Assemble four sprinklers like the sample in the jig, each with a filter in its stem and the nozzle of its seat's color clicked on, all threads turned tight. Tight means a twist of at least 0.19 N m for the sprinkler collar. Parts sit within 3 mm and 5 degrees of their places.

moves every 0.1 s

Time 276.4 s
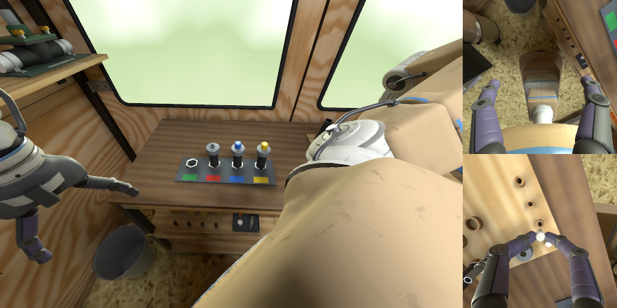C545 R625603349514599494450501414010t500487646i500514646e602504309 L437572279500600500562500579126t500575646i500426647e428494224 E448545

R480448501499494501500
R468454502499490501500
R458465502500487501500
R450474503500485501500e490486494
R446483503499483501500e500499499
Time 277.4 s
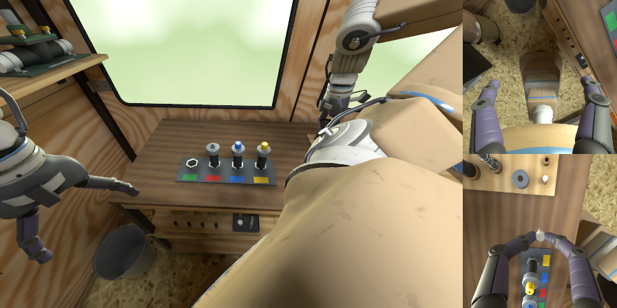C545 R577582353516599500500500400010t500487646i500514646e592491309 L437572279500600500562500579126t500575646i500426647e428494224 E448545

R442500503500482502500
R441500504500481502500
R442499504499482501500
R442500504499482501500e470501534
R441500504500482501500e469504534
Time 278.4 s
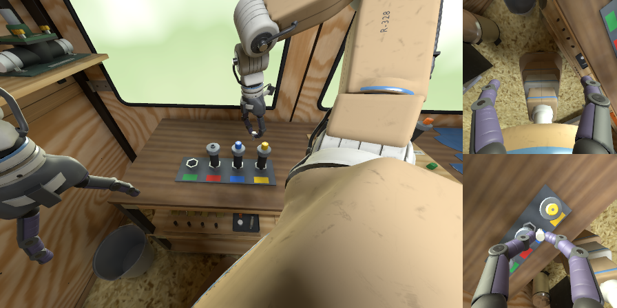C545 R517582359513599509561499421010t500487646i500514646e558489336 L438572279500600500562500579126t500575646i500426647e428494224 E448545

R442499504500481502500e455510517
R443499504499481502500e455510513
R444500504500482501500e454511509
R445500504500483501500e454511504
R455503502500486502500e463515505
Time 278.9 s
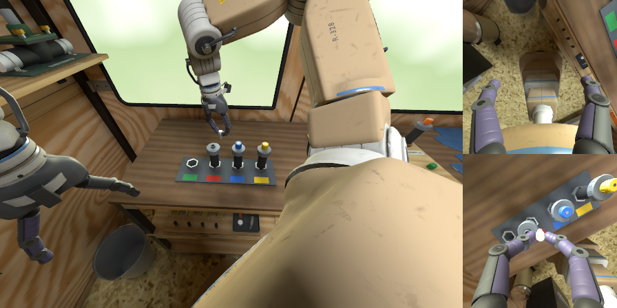C545 R488583361509599511583498444010t500487646i500514646e534494341 L438572279500600500562500579126t500575646i500426647e429494224 E448545

R471510501500491502500e476517508
R487511500501495501500e488514508
R496506500
hold
hold
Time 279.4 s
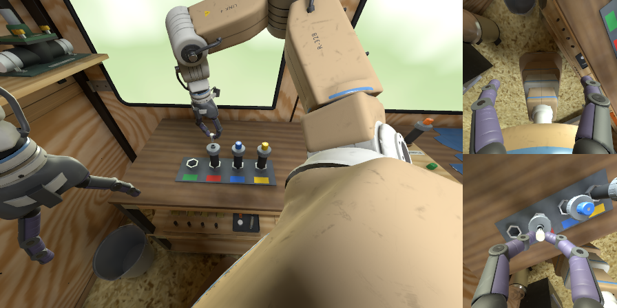C545 R483587362508599512586499449010t500487646i500514646e528499343 L438572279500600500562500579126t500575646i500426647e429494224 E448545

R501498498500500501500
hold
hold
R500506498
R500515497501500499500
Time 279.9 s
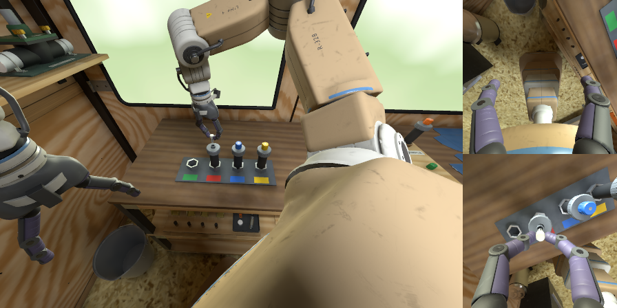C545 R483589361507599512586500449010t500487646i500514646e528499344 L438572279500600500562500579126t500575646i500426647e429494224 E448545

R500518497
R500516498
R501514499
R501514498
R500508498
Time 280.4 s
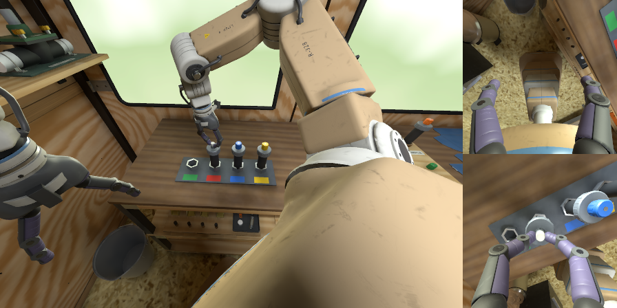C545 R483598361508599512586499449010t500487646i500514646e526504346 L438572279500600500562500579126t500575646i500426647e429494224 E448545

hold
L500499498
R501499499
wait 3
Rt500505498i500493497
R500498498t500500499i500499500
R500497498t500498500i500502500
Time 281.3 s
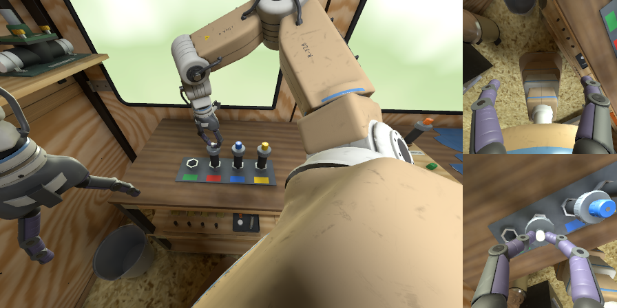C545 R483598361508599512586499449011t500487646i500514646e526504346 L438572279500600500562500579126t500575646i500426647e429494224 E448545

R500495498t500496500i500504500
R501487499t500489500i500510500
R504478499500502500500t500484500i500515500
R515475501500508500500t500488500i500512500
R528478504499514500500i500507500
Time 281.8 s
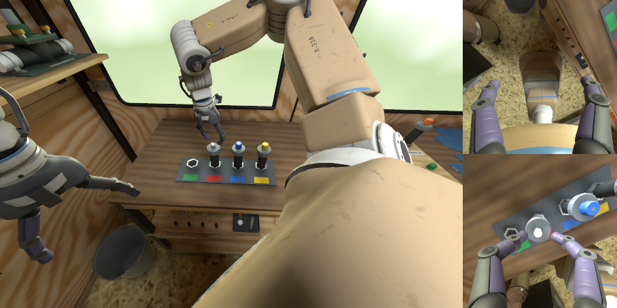C545 R485591362508599512584499446040t500471646i500528647e529500345 L438572279500600500562500579126t500575646i500426647e429494224 E448545

R537486507499518501500
R540493508499519501500
R540497508499520501500e531500501
R539497507499520501500e529495496
R539497506499520501500e528494494
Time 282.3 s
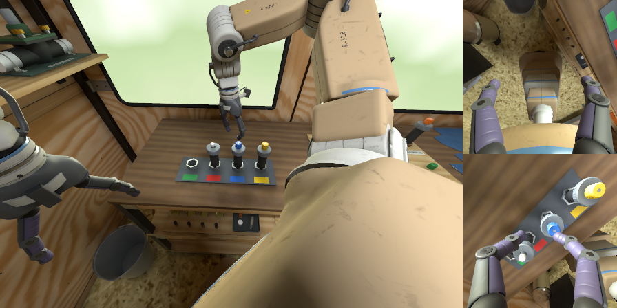C545 R505587366509599507561500421044t500470646i500530647e547499345 L438572279500600500562500579126t500575646i500426647e429494224 E448545

R540497506499520501500e528495493
R541497507499519500500e528498493
R540497507500519500500e526499493
R540497507500520501500e525498491
R540497507500520501500e524497489
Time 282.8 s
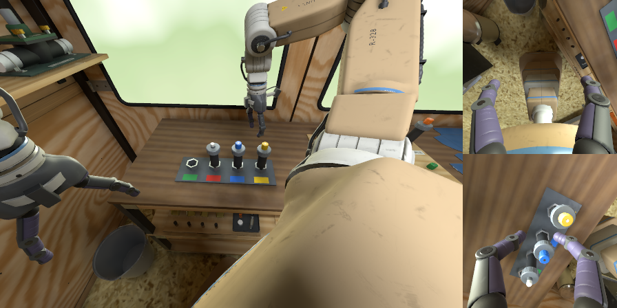C545 R526587370508600502529500404044t500470646i500530647e564498341 L438572279500600500562500579126t500575646i500426647e428494224 E448545

R540497507500520501500e524501491
R540497507500520501500e522501491
R540498506501519501500e519499489
R541498506501519500500
R541497506501520500500
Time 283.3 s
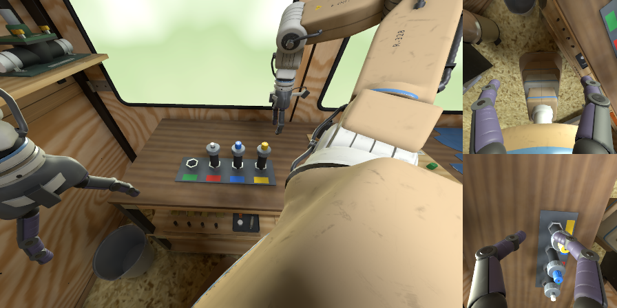C545 R546587374505600499494500400044t500470646i500530647e576498335 L438572279500600500562500579126t500575646i500426647e428494224 E448545

R540497507500520501500e515502491
R540497507501519501500e510498490
R541497507501520501500e509498491
R540497506501519500500e510502494
R540497506501519500500
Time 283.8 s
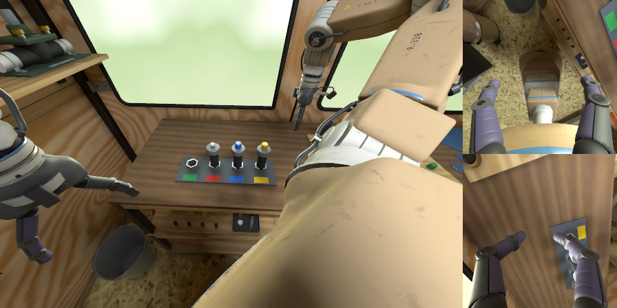C545 R567586379502600499460499408044t500470646i500530647e584498330 L438572279500600500562500579126t500575646i500426647e428494224 E448545

R539497506501519501500
R536497506502518501500
R529498504501514500500
R521498503501510499500
R510498500501505499500
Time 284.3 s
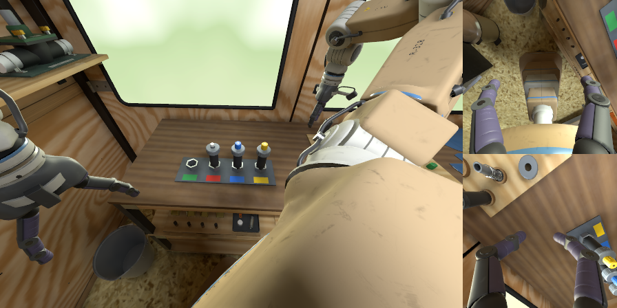C545 R583586382500600499436500423044t500470646i500530647e587501328 L437572279500600500562500579126t500575646i500426647e428494224 E448545

hold
R500498498
R500498499500500500500
hold
hold
